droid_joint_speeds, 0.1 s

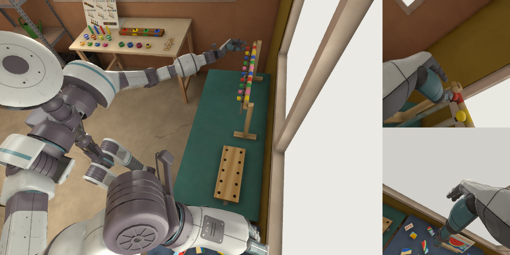R joints 112 49 -66 95 -105 96 -138, 709 -264 745, 0 0 -100, 100 0 0, 119, tips 21 -14 152, 30 130 154, 6 130 155. L joints 12 47 24 65 -16 -3 146, 635 955 327, 100 0 0, 0 -100 0, 16, tips 22 -33 154, 23 -84 155, 8 -54 92. Torso joints 561. Base. Camera 717 -312 1253, -24 49 -83, 96 26 -13

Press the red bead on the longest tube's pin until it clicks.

[0.00, 0.01, 0.00, 0.01, 0.00, 0.00, 0.00, 0.00, 0.000, 0.000, 0.000, 0.000, 0.000, 0.000, 0.000, 0.000, 0.000, -0.03, -0.01, 0.02, 0.04, 0.01, -0.01, 0.00, 0.88, -0.003, -0.001, -0.009, 0.000, 0.000, 0.000, 0.000, 0.000, 0.000, 0.000, -0.002, 0.000, 0.01]
